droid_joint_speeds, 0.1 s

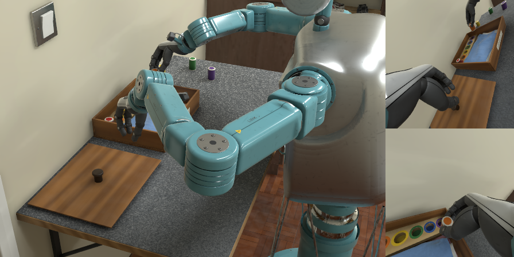R joints 91 34 -80 107 34 -89 125, 629 -131 132, 37 35 -86, 70 -71 2, 22, tips 16 28 124, 21 64 125, 4 64 125. L joints 101 74 -83 124 74 -56 23, 513 264 153, 10 0 -99, -85 51 -9, 18, tips 15 -31 124, 21 -64 125, 4 -64 125. Torso joints 202. Base. Camera -25 1221 845, 31 -79 -53, -93 -37 1

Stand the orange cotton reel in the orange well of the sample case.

[0.02, -0.54, 0.02, -0.51, -0.07, -0.05, -0.02, 0.93, 0.000, 0.000, 0.000, 0.000, 0.000, 0.000, 0.000, 0.000, 0.000, 0.00, 0.00, 0.00, 0.00, 0.00, 0.00, 0.01, 0.81, 0.000, 0.000, 0.000, 0.000, 0.000, 0.000, 0.000, 0.000, 0.000, 0.000, 0.000, 0.000, 0.00]
